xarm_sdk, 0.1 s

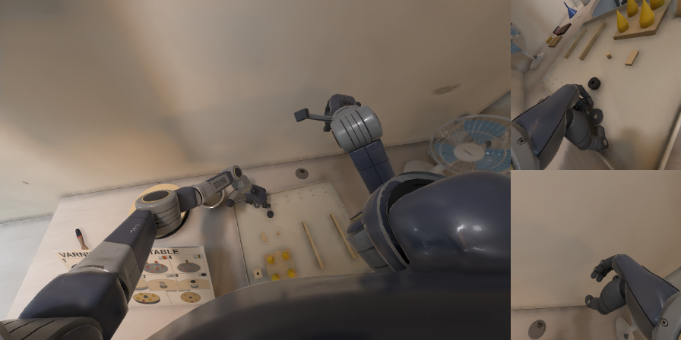R 432 -366 422, 35 -24 -91, 74 -52 42, 36, tips 15 21 124, 23 72 125, 7 72 125, -10 40 66, -22 39 59. L 386 -122 0, 0 0 -100, 57 82 0, 29, tips 18 -17 107, 16 -77 107, 6 -43 74, -10 -40 66, -22 -39 60. Base. Head -17 57. Camera 98 -22 787, 52 -16 -84, -30 -95 0
right.set_servo_cartesian([431.6, -366.3, 422.3, 154.9, 0.1, 55.2])
right.set_gripper_position(316)
right.move_thumb(15.1, 21.4, 124.1)
right.move_index(23.4, 71.9, 125.3)
right.move_middle(6.5, 72.3, 125.3)
right.move_ring(-9.9, 40.2, 65.8)
right.move_little(-21.5, 39.0, 59.2)
left.set_servo_cartesian([385.5, -122.1, 0.2, 180.0, 0.0, 145.2])
left.set_gripper_position(253)
left.move_thumb(17.6, -16.8, 106.8)
left.move_index(16.2, -77.4, 107.3)
left.move_middle(6.0, -43.3, 74.4)
left.move_ring(-9.7, -40.0, 66.3)
left.move_little(-21.6, -39.0, 59.5)
base.move(0.0, 0.0, 0.0)
head.move(-17.5, 57.1)

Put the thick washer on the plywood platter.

right.set_servo_cartesian([432.6, -366.7, 421.8, 155.0, 0.1, 55.2])
right.move_thumb(14.7, 20.9, 124.2)
right.move_middle(7.3, 72.3, 125.2)
right.move_ring(-9.9, 40.3, 65.1)
right.move_little(-21.3, 38.9, 59.2)
left.set_servo_cartesian([386.6, -121.5, -2.3, 180.0, 0.0, 145.1])
left.set_gripper_position(211)
left.move_thumb(15.6, -21.8, 105.8)
left.move_index(16.1, -73.4, 107.3)
left.move_middle(6.0, -43.4, 74.7)
left.move_ring(-9.8, -40.0, 66.7)
left.move_little(-21.4, -38.7, 59.0)
